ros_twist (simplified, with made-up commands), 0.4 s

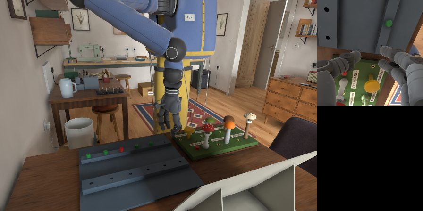R 612 -378 876, -11 4 -99, -98 -14 10, 36, tips 0 -30 176, 15 29 178, -15 29 178. Base. Camera 1310 -722 1293, -86 35 -36, 37 93 3

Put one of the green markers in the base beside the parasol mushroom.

twist: {linear: {x: -0.085, y: -0.144, z: -0.077}, angular: {x: -0.01, y: 0.00, z: -0.24}}
gripper: {position: 0.036}
thumb: {thumb_x: 0.000, thumb_y: 0.000, thumb_z: 0.000}
index: {index_x: 0.000, index_y: 0.000, index_z: 0.000}
middle: {middle_x: 0.000, middle_y: 0.000, middle_z: 0.000}
cmd_vel: {linear: {x: 0.000, y: 0.000}, angular: {z: 0.000}}
